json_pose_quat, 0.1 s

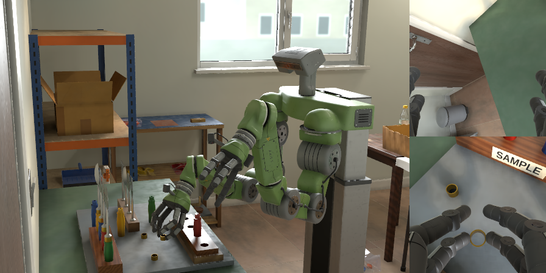R 604 131 70, 57 39 -72, 56 -83 0, 13, tips 18 -15 147, 18 14 147, -18 17 147, -18 -17 147. L 543 469 321, 66 33 -68, -29 -72 -63, 126, tips 18 74 147, 18 -74 147, -18 -74 147, -18 74 147. Base. Camera 922 1658 745, -28 -93 -22, -96 29 1
{"right": {"position": [0.604, 0.131, 0.070], "rotation": [0.111, -0.887, -0.270, -0.357], "gripper": 0.013, "thumb": [0.018, -0.015, 0.147], "index": [0.018, 0.014, 0.147], "middle": [-0.018, 0.017, 0.147], "ring": [-0.018, -0.017, 0.147]}, "left": {"position": [0.543, 0.469, 0.321], "rotation": [0.271, -0.880, 0.254, -0.295], "gripper": 0.126, "thumb": [0.018, 0.074, 0.147], "index": [0.018, -0.074, 0.147], "middle": [-0.018, -0.074, 0.147], "ring": [-0.018, 0.074, 0.147]}, "base": [0.000, 0.000, 0.000]}

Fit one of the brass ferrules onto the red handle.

{"right": {"position": [0.588, 0.144, 0.114], "rotation": [0.118, -0.881, -0.290, -0.354], "gripper": 0.014, "index": [0.018, 0.015, 0.147], "middle": [-0.018, 0.015, 0.147], "ring": [-0.018, -0.014, 0.147]}}
